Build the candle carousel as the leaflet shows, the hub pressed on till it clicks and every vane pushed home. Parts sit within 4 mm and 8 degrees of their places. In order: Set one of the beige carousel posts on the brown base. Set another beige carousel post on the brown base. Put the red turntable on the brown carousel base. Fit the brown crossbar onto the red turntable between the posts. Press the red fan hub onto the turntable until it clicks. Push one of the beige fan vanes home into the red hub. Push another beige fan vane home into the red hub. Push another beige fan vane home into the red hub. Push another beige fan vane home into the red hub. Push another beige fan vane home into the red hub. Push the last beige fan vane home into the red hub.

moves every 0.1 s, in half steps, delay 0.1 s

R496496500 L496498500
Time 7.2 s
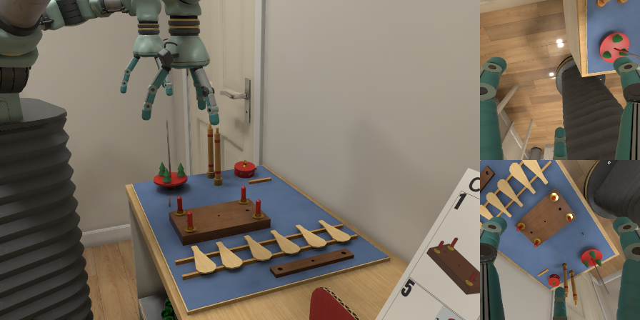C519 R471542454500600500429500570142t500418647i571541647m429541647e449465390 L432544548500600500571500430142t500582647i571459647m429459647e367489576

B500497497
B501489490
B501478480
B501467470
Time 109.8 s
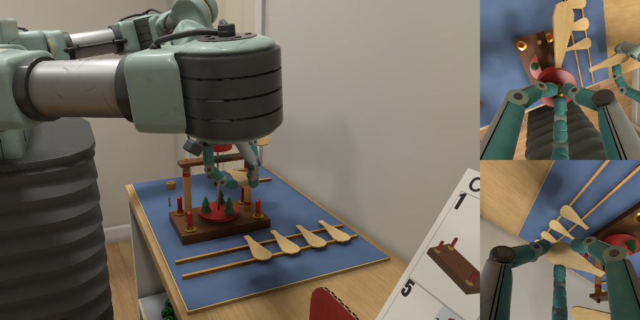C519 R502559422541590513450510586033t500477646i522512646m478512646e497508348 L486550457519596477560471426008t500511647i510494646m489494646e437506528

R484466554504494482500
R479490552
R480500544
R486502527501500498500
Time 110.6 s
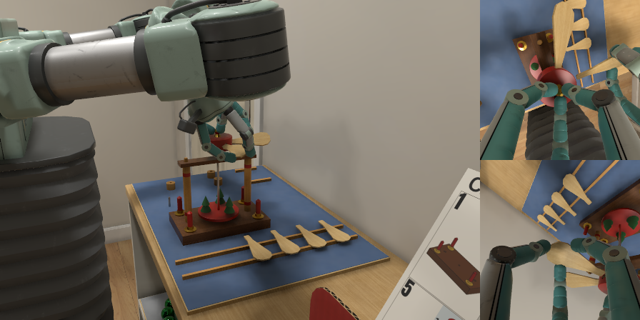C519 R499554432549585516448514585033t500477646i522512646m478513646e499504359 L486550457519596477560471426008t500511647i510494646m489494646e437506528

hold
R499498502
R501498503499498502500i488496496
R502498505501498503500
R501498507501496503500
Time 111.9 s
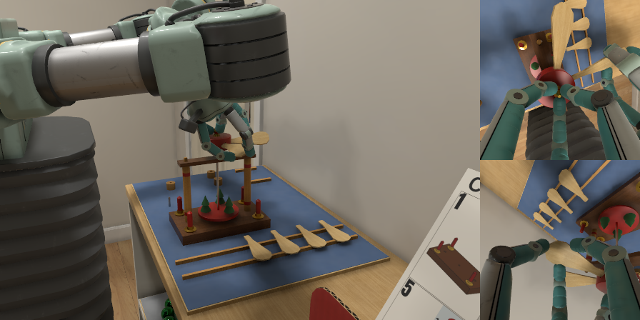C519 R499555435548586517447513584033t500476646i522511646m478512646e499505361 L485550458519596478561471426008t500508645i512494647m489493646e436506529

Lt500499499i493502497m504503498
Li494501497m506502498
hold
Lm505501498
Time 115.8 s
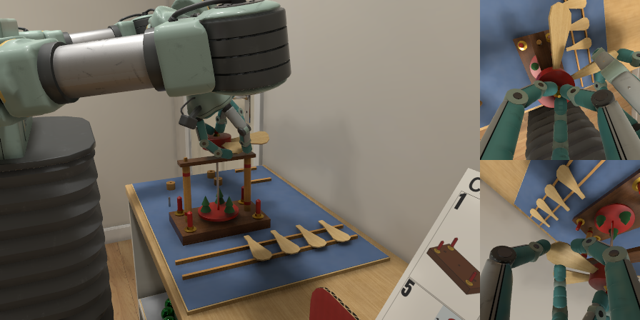C519 R498554439547586517442515580033t500477646i522512646m478513646e499504365 L486550458519596477560471426008t500509645i512494646m488494646e436506529

R529498524500452500500
R529498524501448498500 Li494502497m506500497
R527498528501448498500
R524498529501448498500
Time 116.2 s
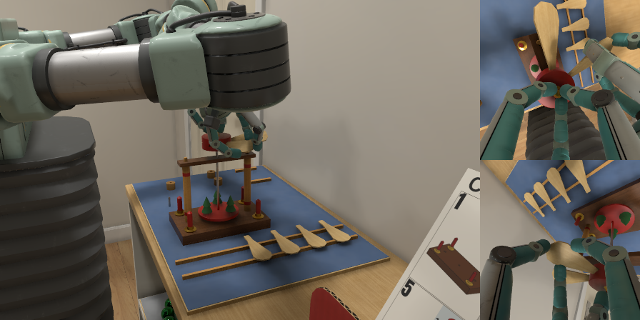C519 R502555442542587528425515564033t500477646i522512646m478513646e499508359 L486550458519596477561471426007t500509645i511493646m488495646e436506529

R523498532500448500500 Li495503497
R520498533500448500500 L497500501m506499498
R517498536502448501500 Li495504498
R514498537502448501500 Li495505498m506498499
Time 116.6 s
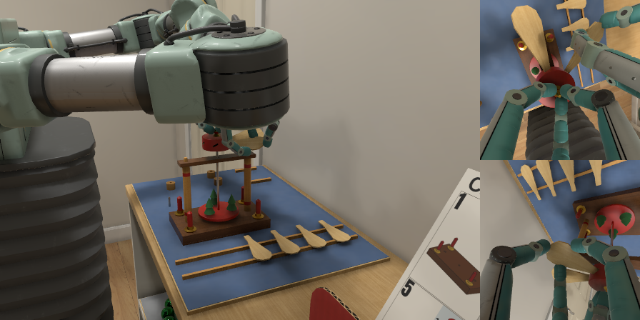C519 R506555448531587539409516538033t500477646i522512646m478513646e499512356 L486550458519596477561471426007t500509645i511493646m488495645e436506529

R511496540503448499500 Li496505498
R509496539501448498500
R506498536501454498500 Li496505497
R502498529500462500500
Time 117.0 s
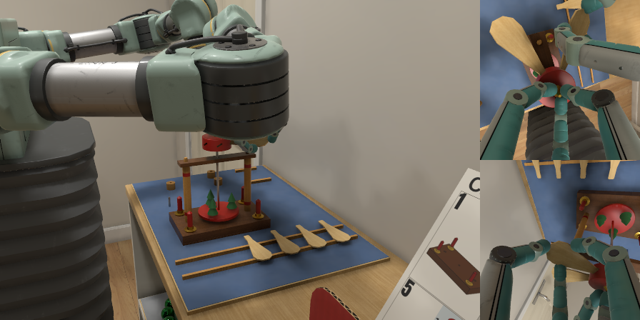C519 R508555454519586547402515511033t500477646i522512646m478513646e499514357 L486550458519596477561471426007t500509645i511493646m488494646e436506529

R500498520500474500500
Li496503498
Li496502498
hold
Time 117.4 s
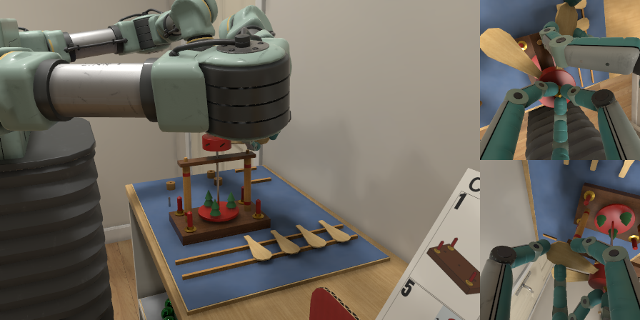C519 R509555457512586549401515497033t500477646i522512646m478513646e499514359 L486550458519596477561471426007t500509645i511495646m488494646e436506529

Ri487497495m512497496
hold
Rt500504498i490497496m509497497
Rt500501499i497499499m503499499
Rt500499500i501500500m499500500
Rt500498500i502501500m499501500 Lm506500498
Rt500497500i503502500m498502500
Rm498502500
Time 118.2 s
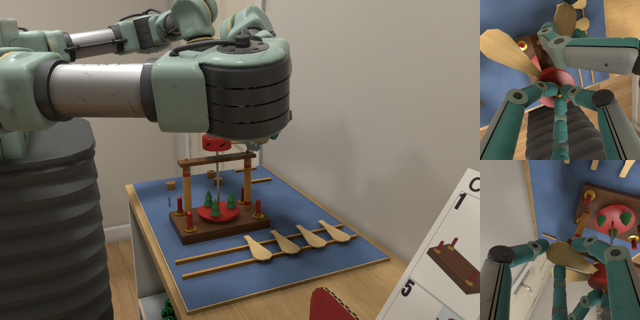C519 R509555457512586549401515497038t500474646i524513646m476514646e499514359 L486550458519596477560471426007t500509645i511495646m488494646e436506529

hold
Rt500498500m500500499
R498496499m500500499
R497490497m499500500
R498482490t500499500
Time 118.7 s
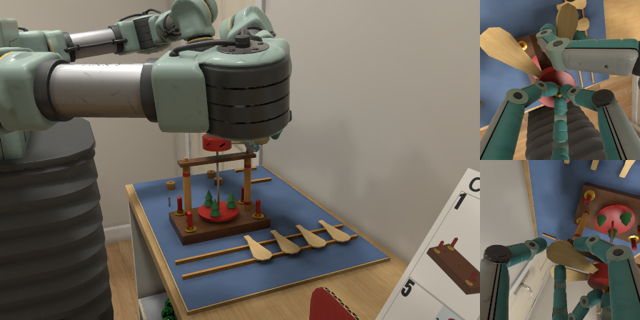C519 R509555457512586549401515497042t500471646i526514646m475515646e499514359 L486550458519596477560470426007t500509645i511495646m489494646e436506529

R497470481500504500500
R499462469497508501500
R499462453495516506500
R499470440491526509500
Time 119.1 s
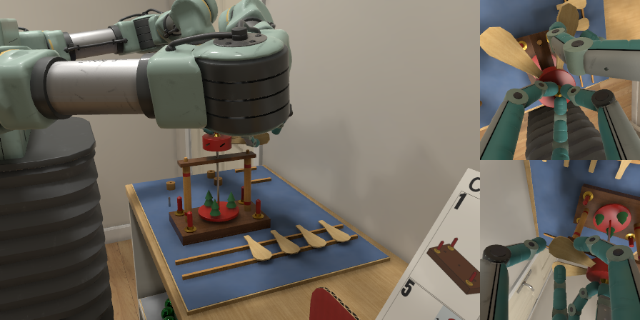C519 R509550453513587548401515500043t500471646i526514646m474515646e499511356 L486550458519596477560470426007t500509645i511495646m489494646e436506529

R496482430490534513500
R498494427487542514500
R497510433486544516500
R499526440484546517500
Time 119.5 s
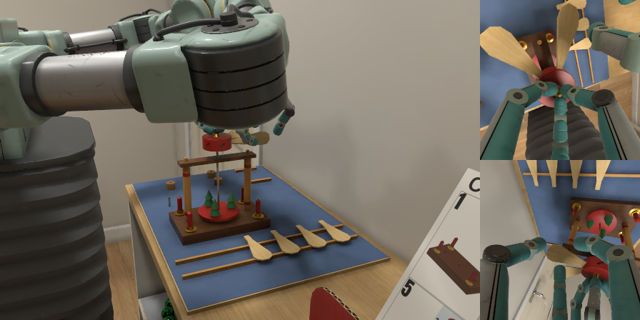C519 R509549442515590540402508519043t500471646i526514646m474515646e497509349 L486550458519596477560470426007t500509645i511495646m489494646e436506529

R497546453484546517500e499506493 Lt500498499i496501499m505501498
R497560463484546517500e502514501
R498570471484546515500e504522506
R497574472486548516500e505530513 Li495501498
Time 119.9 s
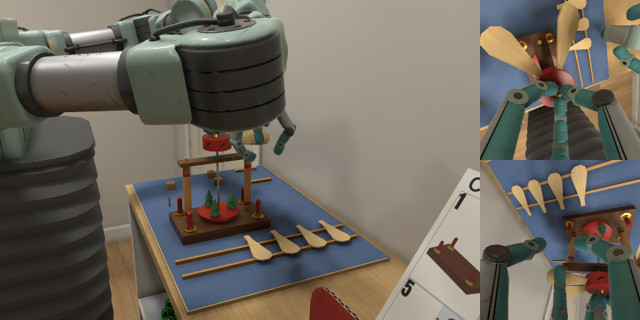C519 R509557434515595528409502542043t500471646i526514646m474515646e497510348 L486550458519596477560470426007t500509645i511495646m488494646e436506529

R498574475486548516500e505530513
R498574475485548518500
R499576473484546517500
R499576473484546517500
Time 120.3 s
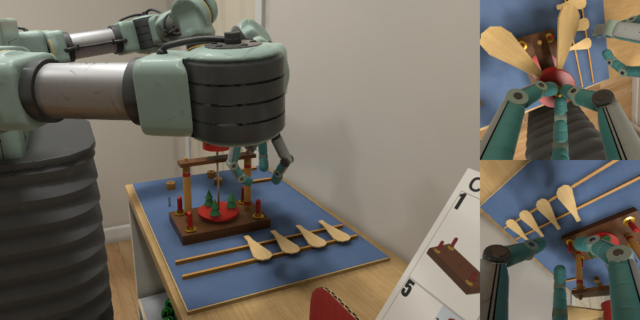C519 R509569430512598518423498564043t500471646i526514646m474515646e498515350 L486550458519596477560471426007t500509645i511495646m488494646e436506529

R499576473484546515500
R498576475486546516500
R496576474486546516500
R498578475486544516500
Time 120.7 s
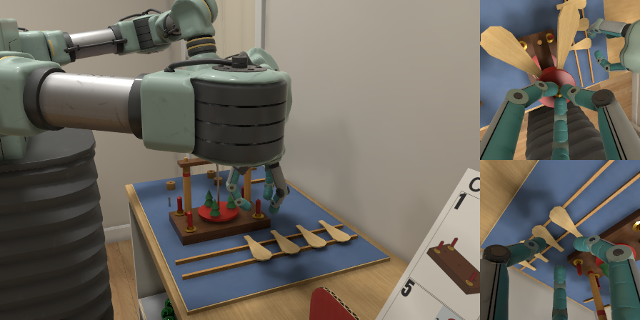C519 R509582426506600507442498581043t500471646i526514646m474515646e498521351 L486550458519596477560471426007t500509645i511495646m488494646e436506529

R499576478488538512500
R499572482491530509500
R499560488493520506500
R498546495497512503500
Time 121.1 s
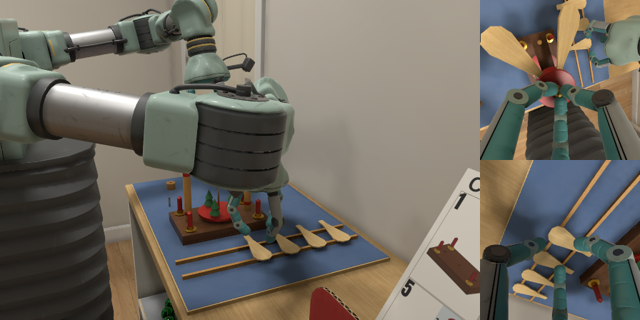C519 R509592422501600502456499590043t500471646i526514646m474515646e498526352 L486550458519596477560471426007t500509645i511495646m488494646e436506529

R498526499
hold
R496502500
hold
